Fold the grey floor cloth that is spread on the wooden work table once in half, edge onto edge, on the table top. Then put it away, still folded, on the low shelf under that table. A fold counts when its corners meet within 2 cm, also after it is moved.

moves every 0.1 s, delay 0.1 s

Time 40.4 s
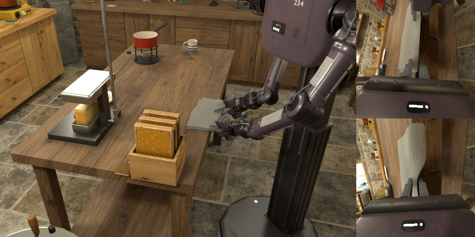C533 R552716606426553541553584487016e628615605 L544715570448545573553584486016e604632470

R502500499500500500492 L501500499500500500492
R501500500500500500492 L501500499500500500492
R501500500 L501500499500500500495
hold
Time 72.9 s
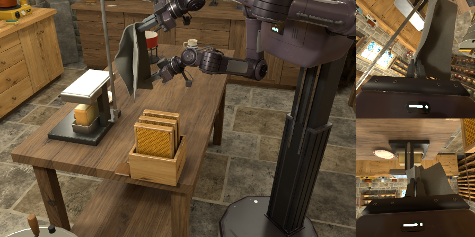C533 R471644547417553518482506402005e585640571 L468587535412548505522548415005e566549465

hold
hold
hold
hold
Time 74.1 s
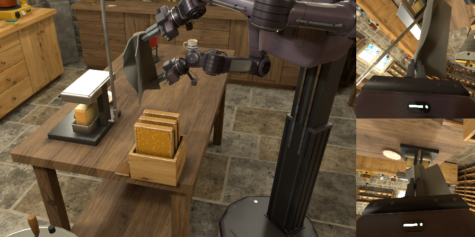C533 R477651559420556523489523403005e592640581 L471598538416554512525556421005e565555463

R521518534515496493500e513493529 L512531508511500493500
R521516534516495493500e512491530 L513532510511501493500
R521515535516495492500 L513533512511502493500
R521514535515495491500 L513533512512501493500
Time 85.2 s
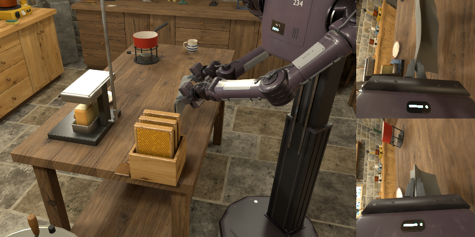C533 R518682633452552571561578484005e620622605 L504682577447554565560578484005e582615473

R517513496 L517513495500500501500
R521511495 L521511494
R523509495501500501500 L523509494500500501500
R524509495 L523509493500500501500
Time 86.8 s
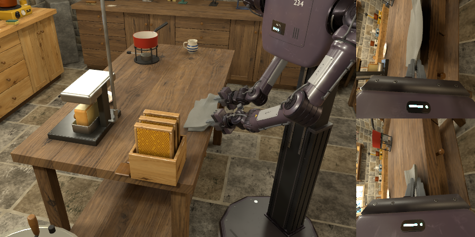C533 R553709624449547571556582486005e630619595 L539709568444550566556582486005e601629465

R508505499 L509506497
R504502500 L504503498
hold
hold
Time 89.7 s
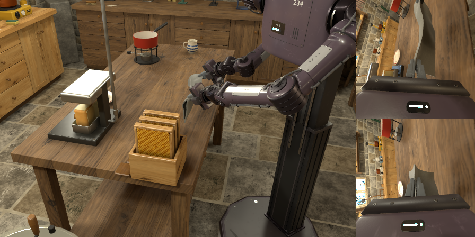C533 R530676627442554562558580485005e632607612 L516676571454547575558580485005e584614459

hold
hold
hold
R501499499
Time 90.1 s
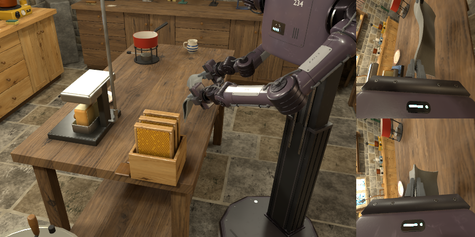C533 R530676627442553562558580485005e632607612 L516676571454547575558580485005e584614459

hold
hold
hold
hold
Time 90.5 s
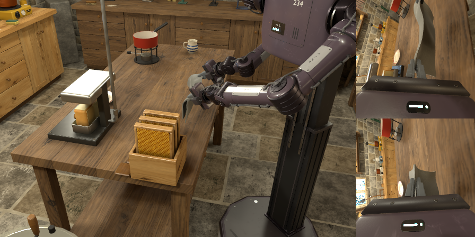C533 R530676627442553562558580485005e632607612 L516676571454547575558580485005e584614459

hold
hold
hold
hold
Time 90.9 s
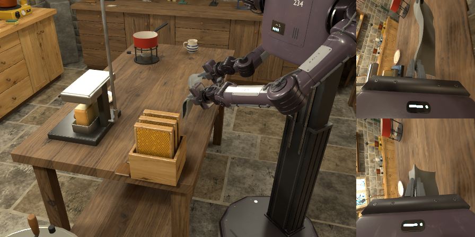C533 R530676627442553562558580485005e632607612 L516676571454547575558580485005e584614459

hold
hold
hold
hold
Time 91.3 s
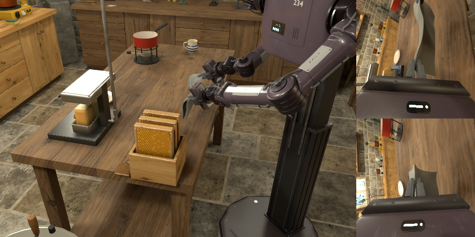C533 R530676627442553562558580485005e632607612 L516676571454547575558580485005e584614459

hold
hold
hold
R502499502501501499500 L501499499500499500500
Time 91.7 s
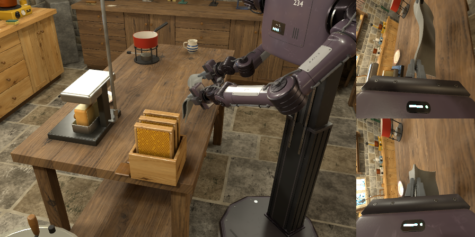C533 R530676627442553562558580485005e632607612 L516676571454547575558580485005e584614459

R503499503502502499500 L501499498499497500500
R503500504502502500500 L501500498498497500500
R502500503502502500500 L501500498498497500500
R502499503
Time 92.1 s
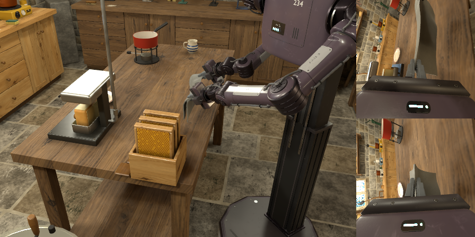C533 R531676628444553564558580485005e632608611 L516676571452549573559580485005e584614459

L501499497
hold
L500500497
hold
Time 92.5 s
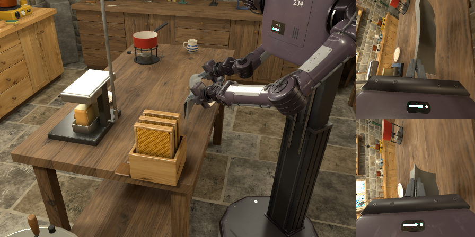C533 R531676628444553564558580485005e632609610 L517676571452549573559580486005e584614459

hold
hold
hold
hold
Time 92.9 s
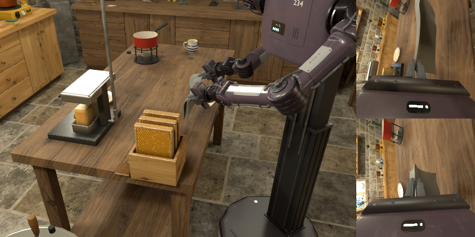C533 R531676628444553564558580485005e632609610 L517676571452549573559580486005e584614459

hold
hold
hold
R502499502 L500499496
R503498503 L499499495499499501500
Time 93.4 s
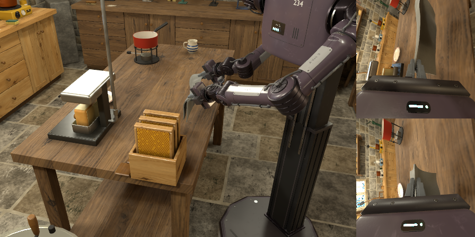C533 R531676628444553564558580485005e632608610 L517676571452549573559580486005e584614458

R503498504501501500500 L498500494
R503499505 L498500494
R503499505
hold
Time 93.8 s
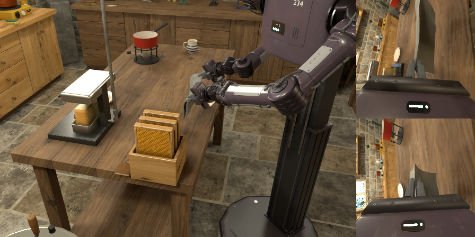C533 R531676629444553564558580485005e632608611 L516676571452549573558580485005e584614458

hold
hold
hold
hold
R502499504500499500500 L498501493
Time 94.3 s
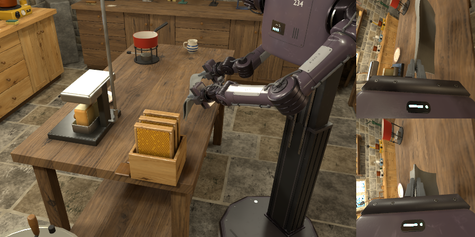C533 R531676629444553564558580485005e632608611 L516676571452549573558580485005e584614458

R502499504498497501500 L498501492
R503498504497496501500 L498501491498498501500
R504498504498497501500
R504499504499499500500 L497501492
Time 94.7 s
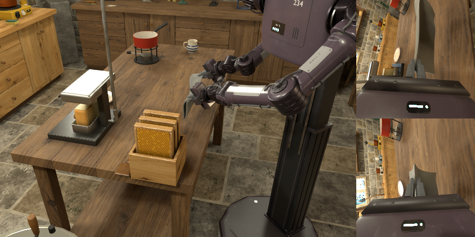C533 R531676629441554559558580485005e633603614 L516676571452549573558580485005e585614458

hold
R502499504501501500500
hold
hold
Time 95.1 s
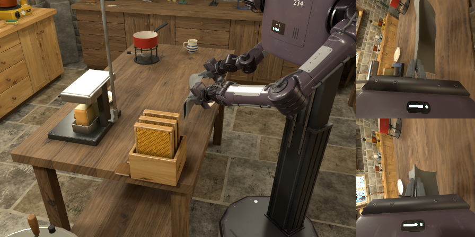C533 R531676629439555557558580485005e633601616 L516676570451549573558580485005e584614458

R503499505 L498501492
hold
hold
hold
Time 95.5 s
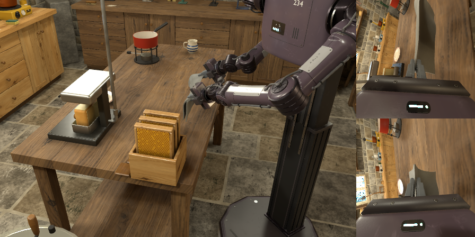C533 R531676629439555557558580485005e633601616 L516676570451549573558580485005e585614458

hold
hold
hold
hold
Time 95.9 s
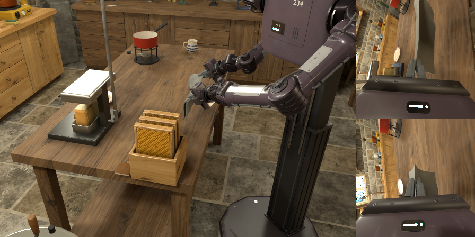C533 R531676629439555557558580485005e633601616 L516676570451549573558580485005e585614458

hold
hold
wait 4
R503499505502503500500
R503499505504504499500
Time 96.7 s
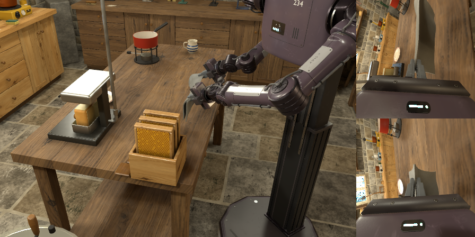C533 R531676629439555557558580485005e633601616 L516676570451549573558580485005e585614458

R503499505506507499500 L497501493498498500500
R503499505507510498500
R503499505508511498500 L498501493498497500500
R503499504508511498500e491528471
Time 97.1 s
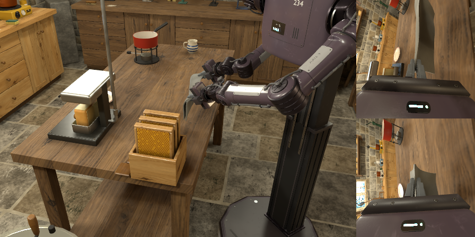C533 R531676629446552566558580485005e632609610 L516676571451549572558580485005e584614458

R504499504507509498500e494522471 L498501494
R504499505505506499500e496514478
R504499505e498508488
hold
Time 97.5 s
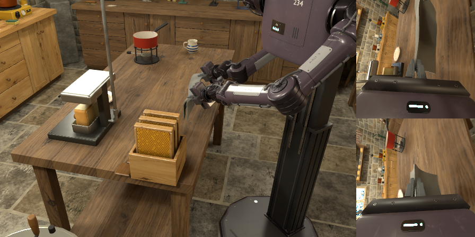C533 R531676628453548574558580485005e629617599 L516676571451549572559580485005e584614459

hold
hold
hold
hold
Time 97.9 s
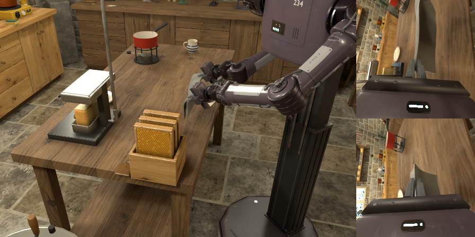C533 R531676628453548574558580485005e629618599 L516676571451549572559580485005e584614459

hold
hold
hold
hold
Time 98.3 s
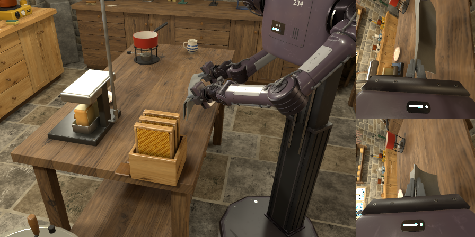C533 R531676628453548574558580485005e629618599 L516676571451549572559580485005e584614459

hold
R501500507 L496502495
R497501511 L493503499
R493503516 L488505504
R489506519 L484507507
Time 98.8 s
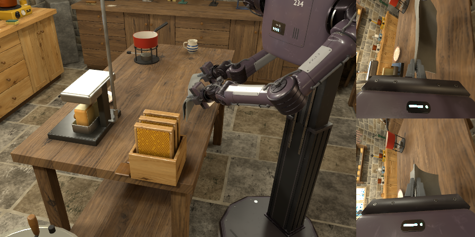C533 R530677630453548574558580485005e629618599 L515677572451549572559580485005e584615460

R490508518 L485510507
R495511515 L490513504
R504514510 L499517498
R513516504 L508519492
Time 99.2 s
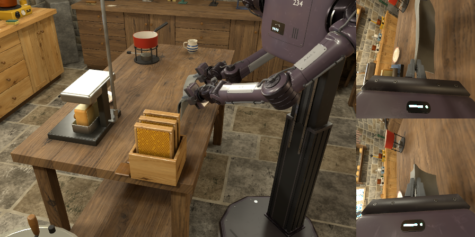C533 R525681635453548574558580485005e625621601 L510681578451550572559580485005e582616469

R521516500 L516518488
R526516498 L521517487
R528517499 L523519487e510507490
R528518499 L523521487e510507491
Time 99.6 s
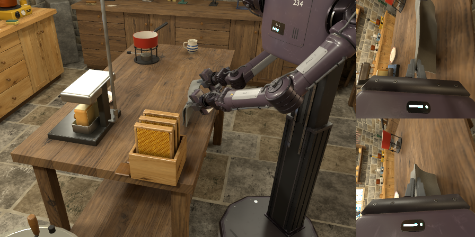C533 R532689634453548574558580485005e627619600 L517688576451549572559580485005e586619468

R527520499502502500500 L523522487499499501500
R526521499502502501500 L522523487499498502500
R526521499 L521523487499498502500
R526521499502502501500 L520523487
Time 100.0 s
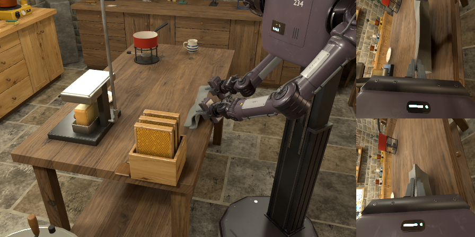C533 R542698631453547575557581486005e630618597 L528697574450549572558580485005e592624466

R525520499 L520523487499499502500
R524519499501501501500 L519522487
R523518500 L517519488
R521515501e495505499 L516517489
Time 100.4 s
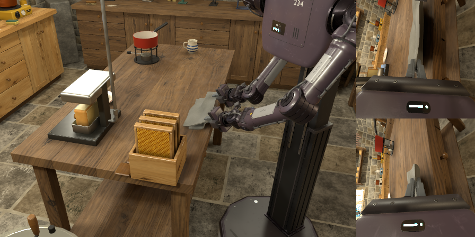C533 R552707629452546575556582486005e630619593 L537707571450547572556581486005e598628466

R516510502502502500500e493505504 L512513490
R511506503e494504504 L506509491
L502506492
L500503492
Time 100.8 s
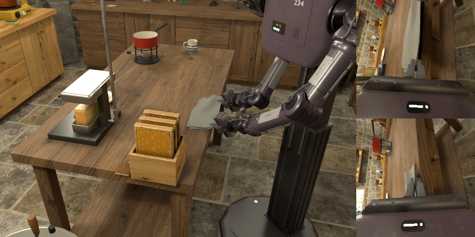C533 R558712627452546575555582486005e628620594 L543712570450547572556582486005e601630467

R503499505
hold
hold
L498501493500500501500
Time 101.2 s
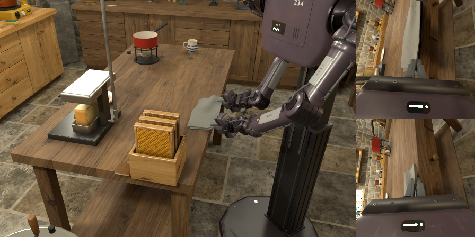C533 R558713627452546575555582486005e628620594 L543712570450547572556582486005e602630467

L498501493501502500500
L498501493502504499500
L498502493504506499500
L498502493503505499500
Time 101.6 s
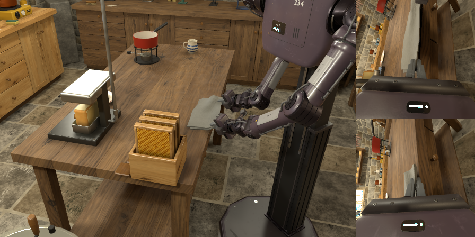C533 R558713627452546575555582486005e628620594 L543712569456543579556582486005e600629467

L498501494502503499500
L498501494501502500500
hold
hold
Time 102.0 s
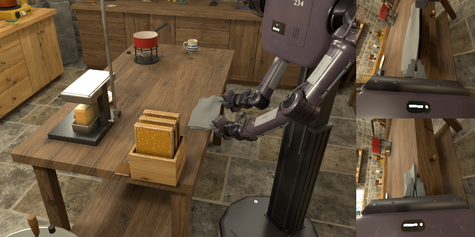C533 R558713627452546575555582486005e628620594 L543712569460541582556582486005e599629467

R501499500500500500500 L501499500500500500500
hold
hold
hold
hold
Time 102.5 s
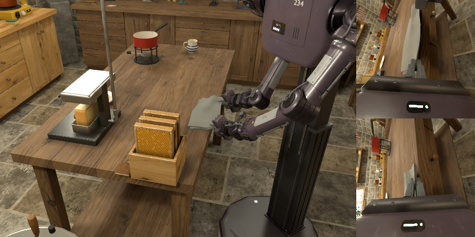C533 R558713627452546574556582485005e629620594 L543712570460541582556582486005e599629467

R501499500500500500500 L501499500
hold
hold
hold
R501499500 L501499500
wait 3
R501500500500500500521 L501500499500500500521
hold
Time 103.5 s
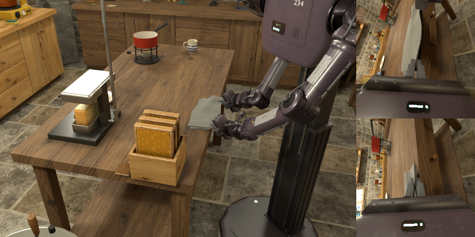C533 R558713627452546574556582485005e629620594 L543712570460541582556582486005e599629467

hold
hold
hold
R501499499
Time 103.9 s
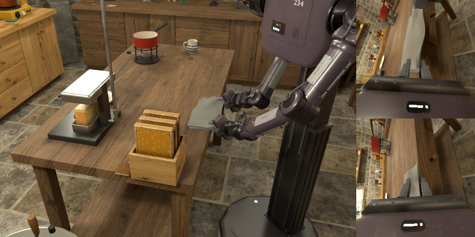C533 R558713627452546574556582485026e629620594 L543712570460541582556582486026e599629467

R501499499500500500503 L501499500500500500503
R504498502 L502499496499499500500
R508497504500499501514 L504499492498498501514
R514496502499496501500 L510499491497497501500
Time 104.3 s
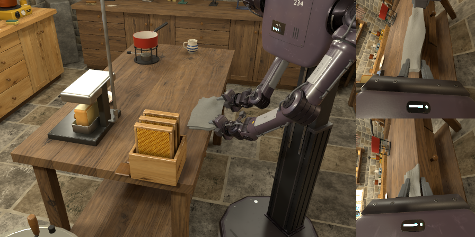C533 R559712628451546574556582486042e630619595 L544712568459542581556582486042e600629465

R518495497496494501503 L517497493497496501503
R517491497494497503500 L517492495498496500500
R513487499494502504490 L512487496498497499490
R505482501493507504500 L503480497497497498500
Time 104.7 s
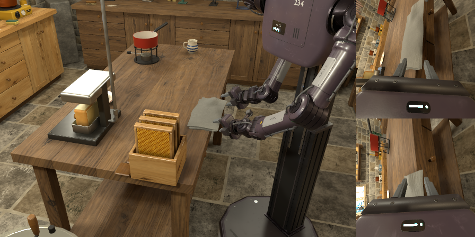C533 R566708627447550569553583481045e636611598 L550709566454546576557581485045e603629459

R497476503492511505481 L496475499497497497482
R491474505492514506500 L489473501498497496500
R486475507492515506486 L485475503498498496480
R481477509492515506500 L481477504498498496500e484489499
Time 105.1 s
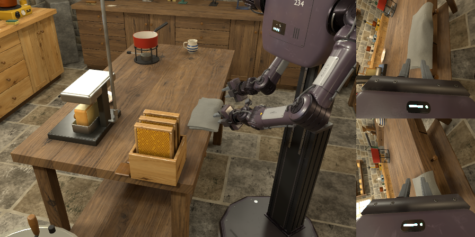C533 R562697629457555572540583461020e639606598 L546698566454551572562577485020e599625453

R478479511492515506494 L477479506497497496494
R475481511492515506500 L474481508497497496500
R474481510492515506494 L474481508498497496495
R475480510492515506500 L474480507497497496500
